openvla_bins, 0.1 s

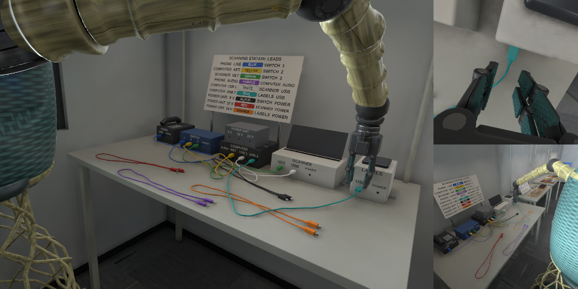R 445 108 873, -4 96 27, 79 20 -58, 36. Base. Camera 1188, 4 -96 -27

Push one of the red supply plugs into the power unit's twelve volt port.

110 122 127 128 137 131 83 128 128 128
